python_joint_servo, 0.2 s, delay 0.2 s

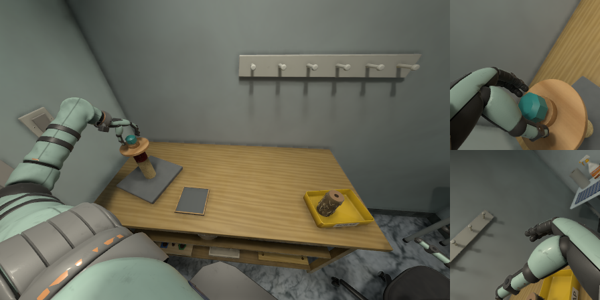R joints -13 25 4 130 30 -23 106, 429 -271 309, 68 72 11, 73 -68 -4, 81, tips 13 -10 103, 18 89 104, 3 90 105. L joints -20 68 47 82 106 -90 6, 292 690 282, -1 0 -100, -99 -16 1, 60, tips 13 -3 104, 18 -75 105, 3 -75 105. Torso joints 340. Base. Head 33 40. Camera 82 48 678, 62 42 -67, 54 -84 -2
right.servo_j([-0.226, 0.442, 0.067, 2.277, 0.517, -0.395, 1.847])
right.gripper.move(0.081)
right.move_thumb(0.013, -0.010, 0.103)
right.move_index(0.018, 0.089, 0.104)
right.move_middle(0.003, 0.090, 0.105)
left.servo_j([-0.345, 1.195, 0.812, 1.432, 1.842, -1.568, 0.111])
left.gripper.move(0.060)
left.move_thumb(0.013, -0.003, 0.104)
left.move_index(0.018, -0.075, 0.105)
left.move_middle(0.003, -0.075, 0.105)
torso.move(0.340)
base.move(0.000, 0.000, 0.000)
head.move(0.577, 0.699)

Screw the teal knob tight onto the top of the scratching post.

right.servo_j([-0.226, 0.440, 0.065, 2.276, 0.515, -0.394, 1.845])
left.servo_j([-0.452, 1.212, 0.774, 1.632, 1.489, -1.487, 0.808])
head.move(0.575, 0.699)
